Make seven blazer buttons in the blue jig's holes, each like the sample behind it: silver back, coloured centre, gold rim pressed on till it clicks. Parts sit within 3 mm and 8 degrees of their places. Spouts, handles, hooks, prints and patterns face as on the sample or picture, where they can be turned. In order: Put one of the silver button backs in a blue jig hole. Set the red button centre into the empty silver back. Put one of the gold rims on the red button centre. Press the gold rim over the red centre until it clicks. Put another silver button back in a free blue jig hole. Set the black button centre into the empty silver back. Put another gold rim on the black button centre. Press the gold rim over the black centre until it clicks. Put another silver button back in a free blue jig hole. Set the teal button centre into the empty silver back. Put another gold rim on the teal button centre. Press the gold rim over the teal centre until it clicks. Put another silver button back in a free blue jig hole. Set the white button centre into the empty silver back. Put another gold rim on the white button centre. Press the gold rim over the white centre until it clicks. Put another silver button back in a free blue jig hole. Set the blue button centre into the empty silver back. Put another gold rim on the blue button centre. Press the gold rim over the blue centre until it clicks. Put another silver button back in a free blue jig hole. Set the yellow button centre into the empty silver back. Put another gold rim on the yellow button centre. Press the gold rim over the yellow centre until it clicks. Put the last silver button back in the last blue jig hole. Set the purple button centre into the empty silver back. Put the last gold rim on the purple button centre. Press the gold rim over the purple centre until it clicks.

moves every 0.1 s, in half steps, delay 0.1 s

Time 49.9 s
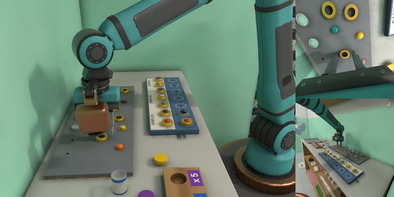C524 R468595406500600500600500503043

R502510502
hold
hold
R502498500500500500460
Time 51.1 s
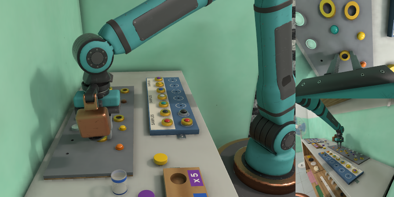C524 R468597406500600500600500503032

R506452504
R524438513
R547440526
R579454543
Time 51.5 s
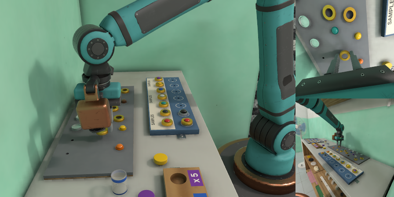C524 R470591407500600500600500503032

R606468558
R626482566
R634490571
R636496573
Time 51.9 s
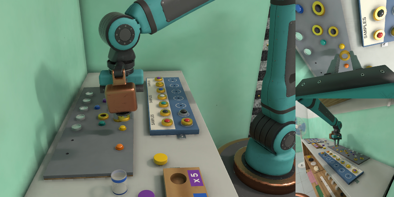C524 R486586415500600500600500504032

R635498575
R637498575
R635500573
R626502568
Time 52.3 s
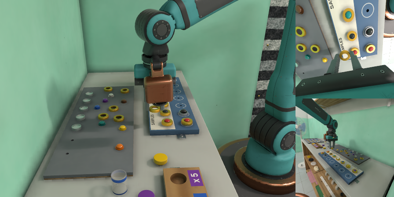C524 R508586427500600500600500503032

R612504560
R588504547
R563506532
R537504519
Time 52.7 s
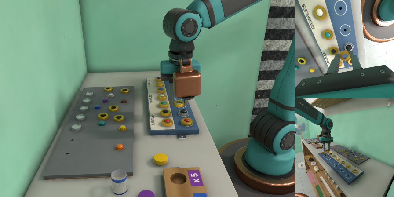C524 R525587436500600500600500504032

hold
hold
hold
hold
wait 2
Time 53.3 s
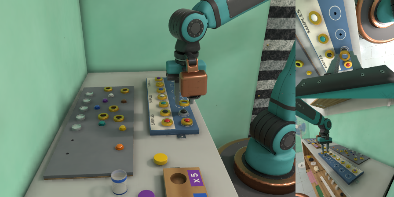C524 R528588438500600500600500503032

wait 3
R500516500
R500530500
R500538500
R500534500
R502526500
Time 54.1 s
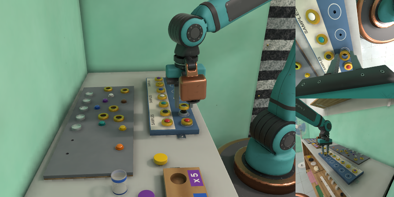C524 R528592438500600500600500503032

R502518500
R502510500
hold
hold
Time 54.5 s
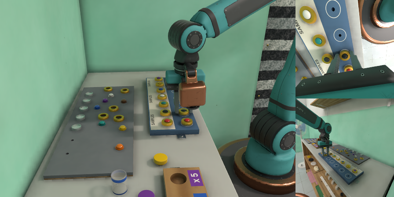C524 R528595438500600500600500503032

R502500500500500500510
R502500500500500500509
hold
hold
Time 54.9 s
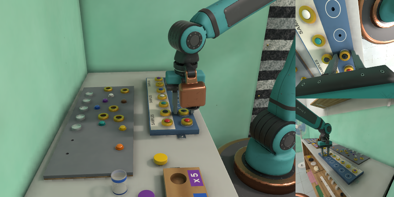C524 R528596438500600500600500503041

R502496500
R500486500
R500476500
R502476500
hold
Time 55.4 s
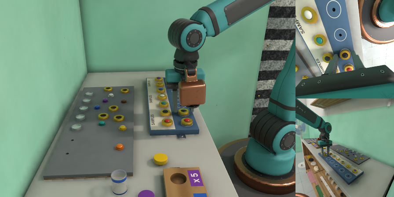C524 R527594438500600500600500503041

R502492500
hold
R500498500500500502481
R502498500
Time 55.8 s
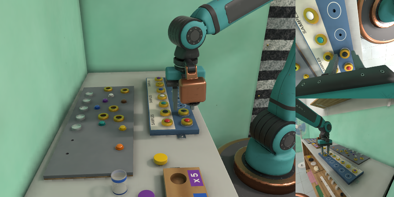C524 R528592438500600500600500503039

hold
R502498500500500500500
R502500500
R502508500
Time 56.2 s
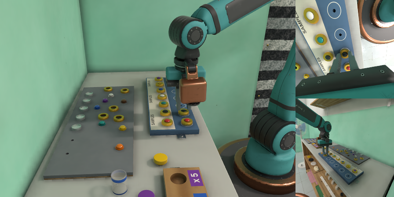C524 R528592438500600500600500503022

R502518500
R502530500
R502534500
R502536500
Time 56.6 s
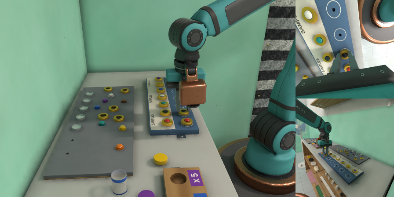C524 R528594438500600500600500503022

hold
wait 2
R502500500
R498468500
R482452495
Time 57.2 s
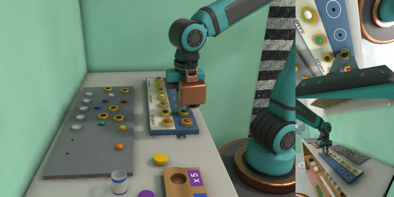C524 R528594438500600500600500503022

R458444491
R427456481
R399474477500500500515
R381486472
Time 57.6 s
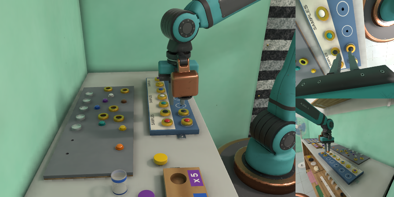C524 R520587436500600500600500503026

R373494470
R371496468
R371498470
R371498470
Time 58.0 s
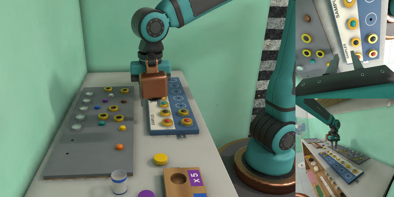C524 R500586431500600500600500503037

R371498470
R371498470
R371498470
R371500470
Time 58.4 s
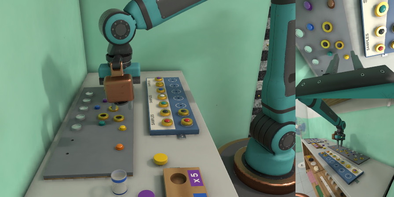C524 R479586426500600500600500503037

R373502472
R381506474
R395510476
R419514481
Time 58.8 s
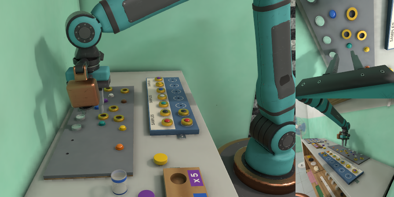C524 R458587421501600500600499503037

R442514488
R468510493
hold
R496500500
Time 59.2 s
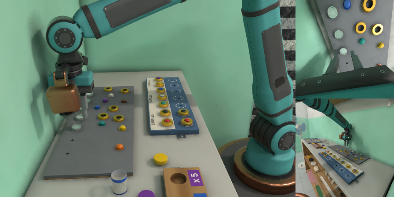C524 R449589419500600500600500503037

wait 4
R502496502
hold
hold
R500514504
R498530504
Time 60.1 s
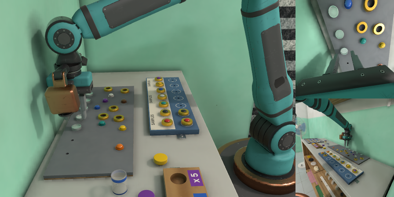C524 R448589419500600500600500503037

R498540504
R500536502
R502526502
R502518502
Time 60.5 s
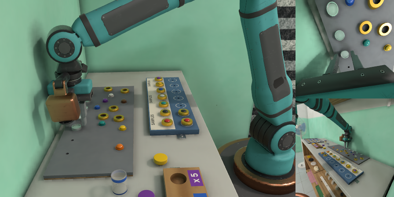C524 R448595419500600500600500503037

hold
hold
hold
R502498500500500500463
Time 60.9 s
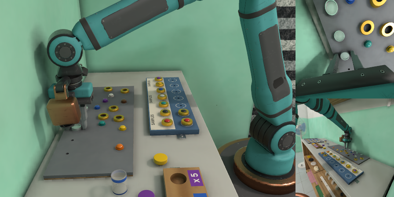C524 R448597419500600500600500503037

hold
hold
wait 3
R502474502
R506452504
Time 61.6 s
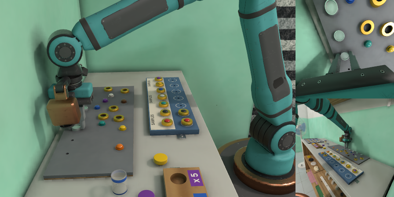C524 R448597419500600500600500503026

R524432511
R545430520
R579442533
R604460546
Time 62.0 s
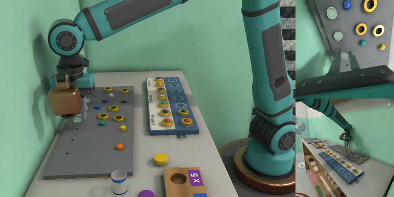C524 R450589420500600500600500503026

R622478552
R630488557
R634494557
R634496557
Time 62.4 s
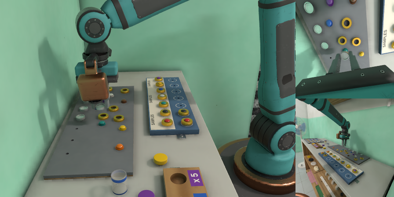C524 R468584428500600500600500503026

R634498557
R634498557
R632498557
R632498557
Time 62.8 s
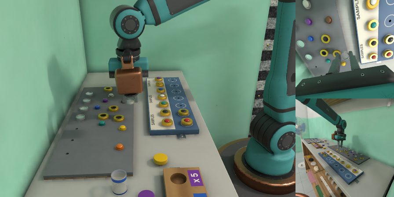C524 R489584437500600500600500504026

R632500557
R632504555
R624508550
R610514546
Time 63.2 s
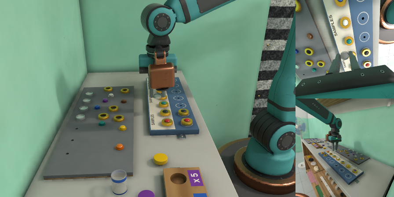C524 R510585446500600500600500504026

R585518537
R561520526
R535514515
hold
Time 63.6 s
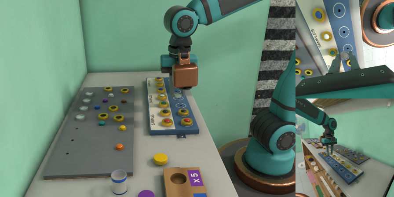C524 R525587452500600500600500504026

R508500502
hold
hold
hold
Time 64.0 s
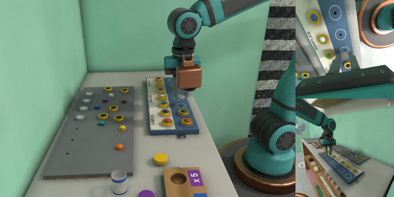C524 R527589453500600500600500503026

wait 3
R500500498
hold
hold
R502498500
hold
hold
R502514500
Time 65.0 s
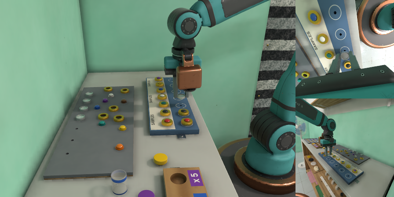C524 R527589453500600500600500503026

R502530500
R502538500
R502534500
R502526500
